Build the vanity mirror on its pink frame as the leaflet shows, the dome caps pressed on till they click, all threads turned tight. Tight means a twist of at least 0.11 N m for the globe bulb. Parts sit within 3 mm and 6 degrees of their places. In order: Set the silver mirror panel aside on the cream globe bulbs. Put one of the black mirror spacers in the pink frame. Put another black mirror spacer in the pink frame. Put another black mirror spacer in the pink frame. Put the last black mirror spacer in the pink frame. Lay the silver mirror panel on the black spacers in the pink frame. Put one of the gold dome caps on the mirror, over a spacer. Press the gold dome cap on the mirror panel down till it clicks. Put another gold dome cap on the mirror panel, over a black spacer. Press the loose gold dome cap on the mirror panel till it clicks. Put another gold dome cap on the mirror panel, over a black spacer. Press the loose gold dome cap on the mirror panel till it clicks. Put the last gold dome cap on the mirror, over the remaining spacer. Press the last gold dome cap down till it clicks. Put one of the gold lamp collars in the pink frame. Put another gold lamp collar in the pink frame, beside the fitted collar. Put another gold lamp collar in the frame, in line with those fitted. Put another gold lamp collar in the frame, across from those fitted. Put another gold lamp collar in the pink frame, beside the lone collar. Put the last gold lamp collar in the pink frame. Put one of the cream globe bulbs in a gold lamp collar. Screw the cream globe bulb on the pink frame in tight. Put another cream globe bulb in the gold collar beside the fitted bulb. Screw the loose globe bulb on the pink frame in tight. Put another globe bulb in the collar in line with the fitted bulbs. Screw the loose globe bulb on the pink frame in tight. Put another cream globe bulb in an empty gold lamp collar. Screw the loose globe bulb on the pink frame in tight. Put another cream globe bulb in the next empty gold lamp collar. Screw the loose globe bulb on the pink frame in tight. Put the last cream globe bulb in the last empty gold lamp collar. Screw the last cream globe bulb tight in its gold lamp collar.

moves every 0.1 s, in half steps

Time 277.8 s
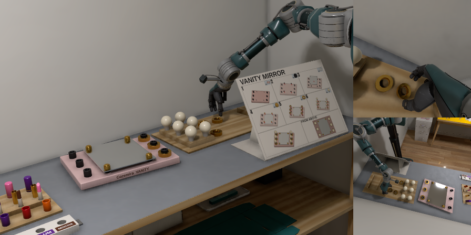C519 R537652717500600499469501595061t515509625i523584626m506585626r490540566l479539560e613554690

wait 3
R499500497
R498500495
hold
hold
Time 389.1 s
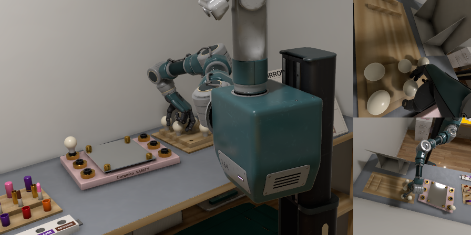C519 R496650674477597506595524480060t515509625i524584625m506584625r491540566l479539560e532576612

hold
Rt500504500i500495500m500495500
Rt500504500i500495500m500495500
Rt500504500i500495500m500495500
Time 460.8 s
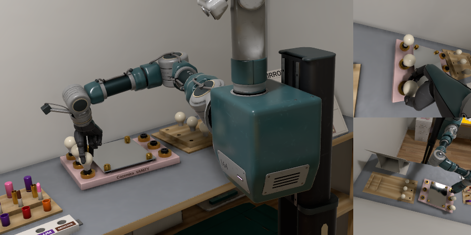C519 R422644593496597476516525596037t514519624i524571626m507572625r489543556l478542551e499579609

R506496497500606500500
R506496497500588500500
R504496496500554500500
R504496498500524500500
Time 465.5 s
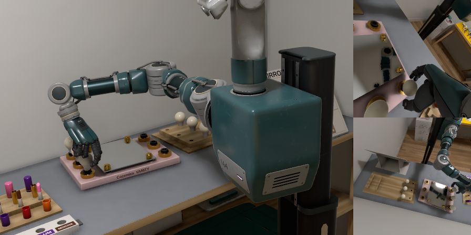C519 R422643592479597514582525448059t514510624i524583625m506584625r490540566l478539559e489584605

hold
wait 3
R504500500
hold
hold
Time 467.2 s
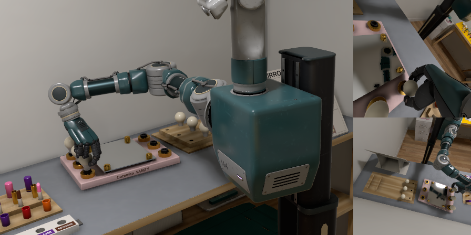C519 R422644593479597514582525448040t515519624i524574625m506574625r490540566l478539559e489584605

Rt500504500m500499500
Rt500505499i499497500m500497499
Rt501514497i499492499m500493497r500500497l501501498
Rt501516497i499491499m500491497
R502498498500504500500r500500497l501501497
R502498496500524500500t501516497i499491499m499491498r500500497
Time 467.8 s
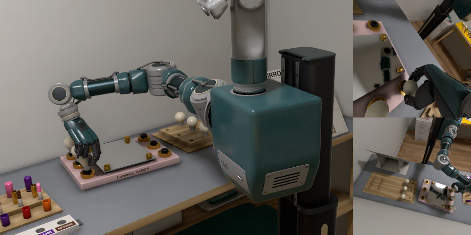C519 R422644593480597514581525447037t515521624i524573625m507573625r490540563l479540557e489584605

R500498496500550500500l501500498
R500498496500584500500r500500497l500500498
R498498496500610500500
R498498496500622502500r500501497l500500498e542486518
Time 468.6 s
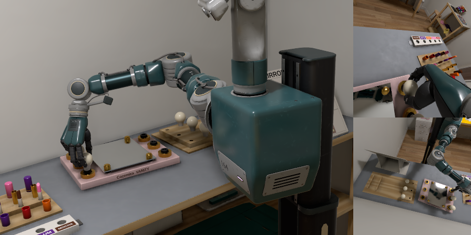C519 R422644592511597524463526411037t516521624i524573625m506572625r490541557l478541552e503579610

R498498502500620502500t501524493i499488497m500488496r500501499l500501499
R498498502500616502500r500502499
R498498502500612500500t501524494
R500498502500610500500
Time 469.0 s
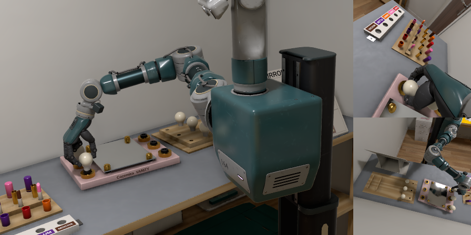C519 R422644592523597511413525457036t515521624i524572625m507572625r490543556l478542551e511575611

R500498502500608500500
R502498502500610500500
R502498502500612500500e490504499
R504498502502616500500
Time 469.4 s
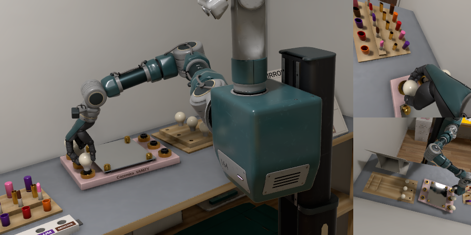C519 R422644592525597492408526528036t515521624i524572625m507572625r490543556l478542551e511572611

R504498502502620500500
R504498502500624500500
R506498503500626500500
R506498501500626500500t503524494i498489498
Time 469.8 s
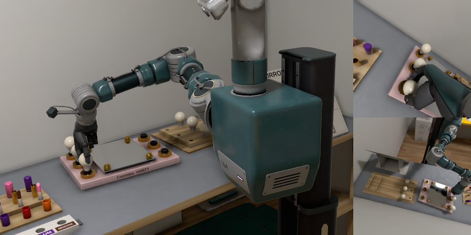C519 R422644592508597476469525592036t514521624i525572625m507572625r490543556l478542551e504576610

R506498501502626500500
R508498499500620500500t506524494i498490498
R508496497500606498500t509524494
R508496497500582498500t514524494m498486496
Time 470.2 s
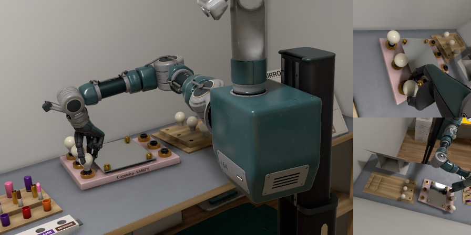C519 R423644592488597479545524586034t507522623i524571625m507571625r490543556l478542551e495581607

R500496500500546500500
R500498500500518500500t515523494i497488497m499491497
Rt517523494
hold
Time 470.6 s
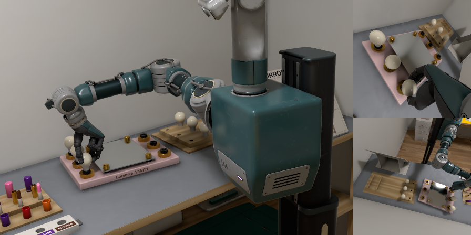C519 R422644593484597482561524576033t508523623i525572625m506570625r490543556l478542551e492583606

Rt514521495m500492498
Rt508510499i499495499m500496499
Rt499500500i501500500m500500499
Rt500499500i500501500m500501500
Rt500499500i500502500m500502500
Rt501499500i499503500m500502500
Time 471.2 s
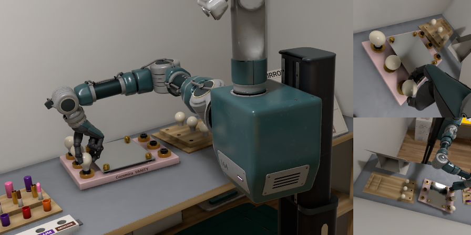C519 R422644593484597482562524575038t506520624i525574625m506572625r490543556l478542551e492583606

Rt501497500i500504500m500504500
Rt505490500i499509500m500509500r500498504l501498502
Rt507489500i499509500m500511500l500499503
Ri499506500r500498507l500499504
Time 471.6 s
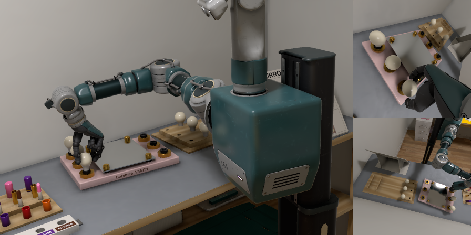C519 R422644593484597482562524575054t511512624i524582626m506580625r490541559l478541553e492583606

Rt504497501r500500504l500499503
Rr500500504l501498504
hold
Rm501500501r500500502l501499503
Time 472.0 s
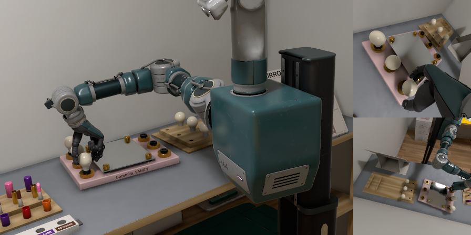C519 R422644593484597482562524575060t514509625i524584625m506584625r490541564l479539558e492583606

R502496498r500500502
R502486498
R502474498r500499501l500501501
R504454500
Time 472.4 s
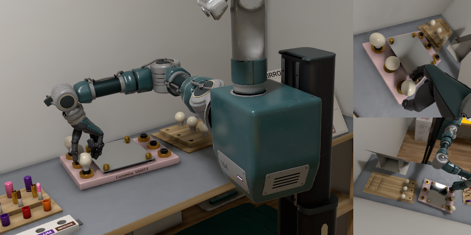C519 R422641593484597482562524575060t515509625i524584625m507584626r490540566l479539559e492583606

R510438503500502500500
R534440521500512500500
R566456545500524500500e560472520
R592472565500534500500
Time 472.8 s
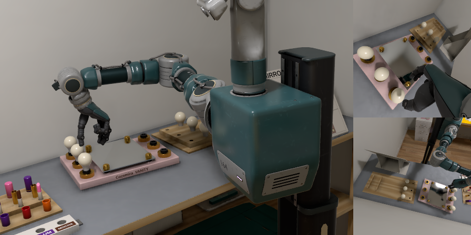C519 R430631599482597484570524568060t515509625i524584625m507584626r490540566l479539560e498579608

R605484573498540500500
R609492575500542500500e602420506
R609492575500540500500e595400491
R609490575500540500500
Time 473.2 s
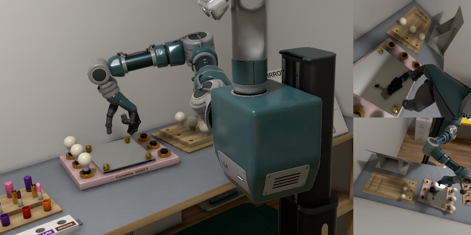C519 R449629613479597489584524548060t515509625i524584625m507584626r490540566l479539560e519564610

R607492575500542500500
R607498577500542500500
R607500577500540498500
R609500577500540498500
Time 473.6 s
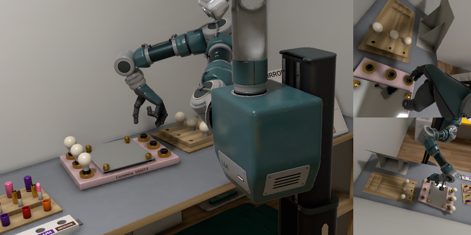C519 R474628631476597496595524518060t515509625i524584625m507584626r490540566l479539560e536555607

R607500575500542500500e557494488
R607500575500542500500e551502489
R607502575500542498500
R605504575500540498500
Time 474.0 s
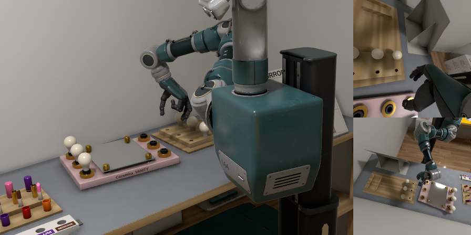C519 R496629647476597503596524489060t515509625i524584625m507584626r490540566l479539560e547554603

R603506574500540500500
R601510572502540500500
R596514568502538498500
R579520554500532498500
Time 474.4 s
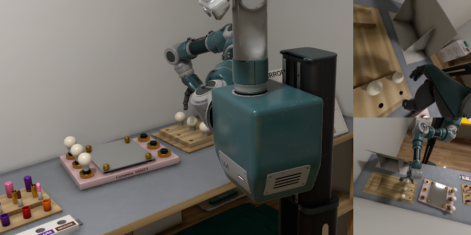C519 R514631661477597509591525467060t515509625i524584625m507584626r490540566l479539560e552556603

R560528542500524498500
R536532526502514498500
R515534510502506498500
R502524498
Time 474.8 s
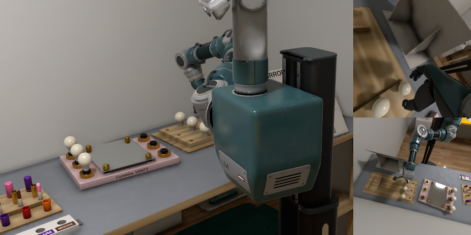C519 R523638667479597511587524456060t515509625i524584625m507584626r490540566l479539560e552561605

R500510496
R500500496500500500500
hold
R498498498
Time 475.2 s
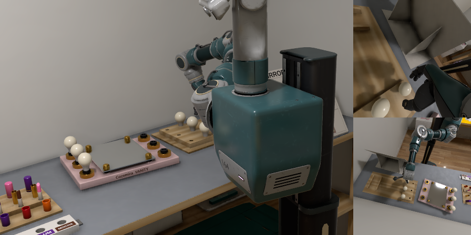C519 R523639667479597511587524456060t515509625i524584625m507584626r490540566l479539560e552562605

hold
R496504498
R494520495
R492536495
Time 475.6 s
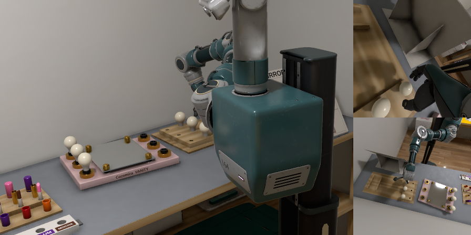C519 R523640667479597511586524456060t515509625i524584625m507584626r490540566l479539560e551563605

R494546497
R496542498
R500530496
R500518496
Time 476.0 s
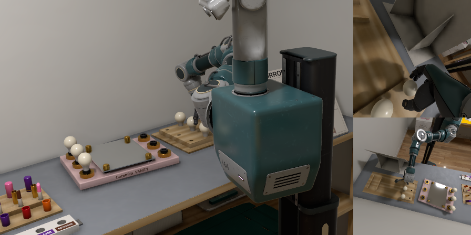C519 R522649667479597511587524456060t515509625i524584625m507584626r490540566l479539560e550567606

hold
hold
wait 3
R496498496
hold
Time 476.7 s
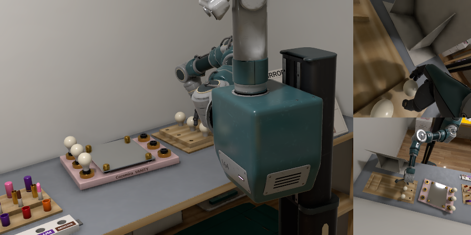C519 R522650667479597511587524456060t515509625i524584625m507584626r490540566l479539560e550567607

R496500496
hold
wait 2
Rt500503500i500496500m500496500
Rt500504500i500495500m500495500
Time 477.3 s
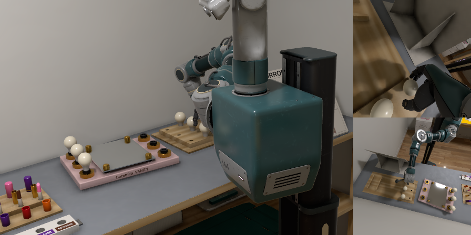C519 R522650667479597511587524456059t515510625i524583626m507584626r490540566l479539560e550567607

Ri500495500m500495500
Rt500504500i500495500m500494500
Ri500495500m500494500
Rt500504500i500495500m500494500
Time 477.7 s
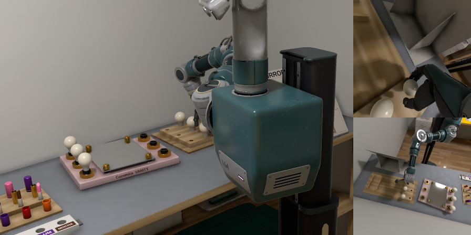C519 R522650667479597511587524456049t515514625i524578626m507577626r490540566l479539560e550567607

Rt500504500i500494500m500494500
Rt500504500i500494500m500494500
Rt500505500i500494500m500494500
Rt500503499i500499499m500498499
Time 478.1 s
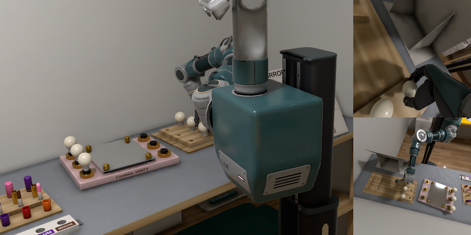C519 R522650667479597511587524456039t515516625i524571626m507570626r490540566l479539560e550567607

Rt501509498i499497499m500497498r500500499l500500499
Rt501515497i499495498m499495497r500500497l500500497
R498494496t501516498i499493499m499493498l501500497
R498480496t501515498i499492499m500492498r500500497
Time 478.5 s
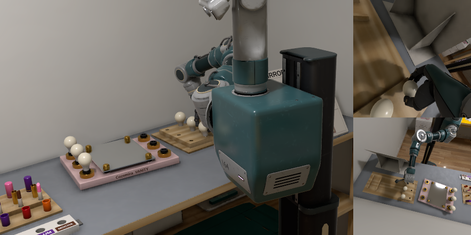C519 R522650667479597511587524456037t515519624i524571625m506570625r490540564l479539557e550567607

R498462496502498500500m500492498r500500497l501501498
R496444498500492500500t500514497l500500498
R490438497500476500500r500500497l500500498
R472450497500446500500r500500497l500500498
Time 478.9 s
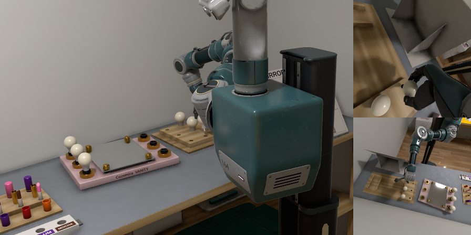C519 R521640667478597510589524462037t515519624i524571626m506570625r491540561l479540555e551562605

R458466498500416500500
R448478499500396500500r500501498l500501498
R444484501500390500500
R442490500500388500500e510502497
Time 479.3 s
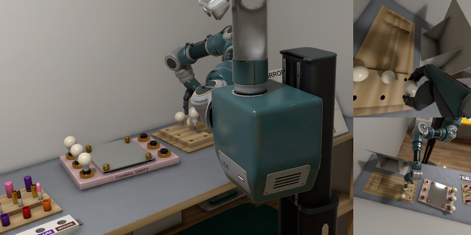C519 R512635667476597496596524516037t515518624i524570626m506570625r491540558l479540553e552558603

R440492498500388500500r499501499l500501498e516510498
R440494498500386502500
R440494498500386502500
R440498496500386500500r500501499
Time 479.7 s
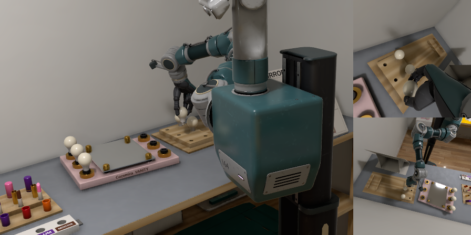C519 R501634666486597479555525579037t515518624i524570626m506570625r490541557l478542551e556559602

R438498494502386500500
R438498494502386502500
R440498496500388502500
R440500494500388500500
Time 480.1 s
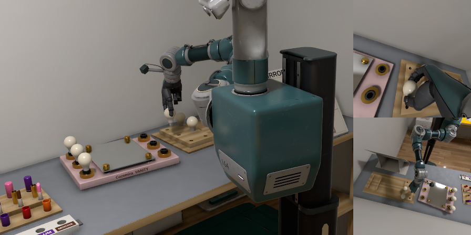C519 R488634666507597476473525593037t515519624i524570626m506570625r490542556l478542551e557566604

R438500492500386500500
R440498492502386500500
R440498492502386500500
R443498490500386500500
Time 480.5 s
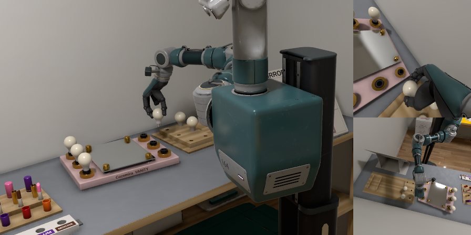C519 R476634666522597488415525546037t515519624i524570626m506570625r490542556l478542551e550577608

R443498490500386500500
R447498491500392502500
R453498491502402502500
R461498492502416500500
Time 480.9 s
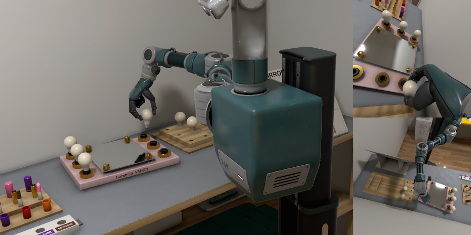C519 R466633665524597506406525476037t515519624i524570626m506570625r490542556l478542551e532583612

R469502493502434500500
R482514494500460500500
R494520495500482498500
hold
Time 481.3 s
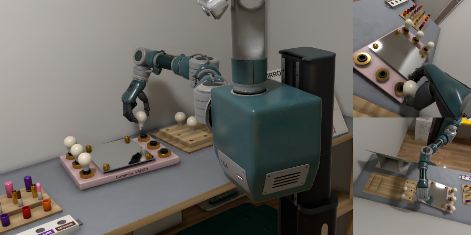C519 R461635665521597513418525448037t515519624i524570626m506570625r490542556l478542551e522584612

Rt499514498r500501499
hold
hold
R500500498
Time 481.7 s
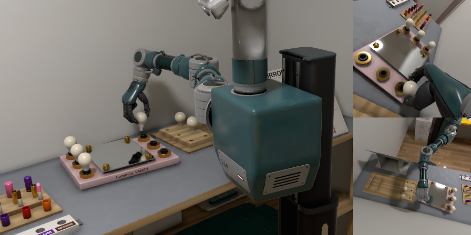C519 R461636665522597514419526447037t514518624i524570626m506570625r490543556l478542551e522584612

hold
R500502496
R503510494
R505518492
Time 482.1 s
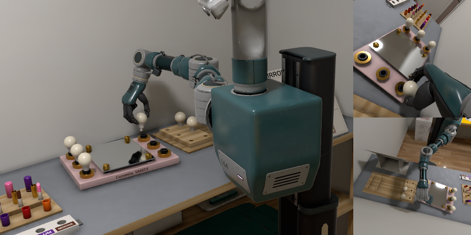C519 R461637665522597514419526447037t514518624i524570626m506570625r490543556l478542551e522584612

R505524494
R502522496t502515497m500493498
R502516498
R500508496
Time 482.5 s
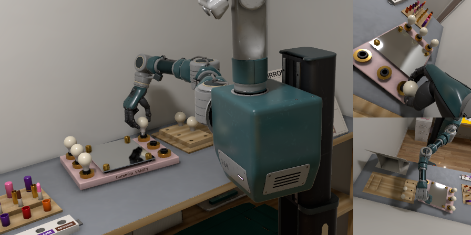C519 R462642665522597514419526448036t514518624i524570625m506570625r490543556l478542551e522586612

hold
hold
R496502496500522502500
R496502498500548502500t501520496i499492497m500492497
